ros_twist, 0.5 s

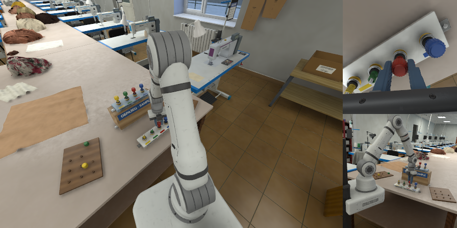R 501 -58 78, 0 0 -100, -16 -99 0, 26. Base. Camera -6 113 730, 61 -32 -73, -46 -89 0

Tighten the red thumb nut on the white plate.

twist: {linear: {x: 0.000, y: 0.000, z: 0.000}, angular: {x: -0.01, y: 0.01, z: -2.09}}
gripper: {position: 0.016}
cmd_vel: {linear: {x: 0.000, y: 0.000}, angular: {z: 0.000}}
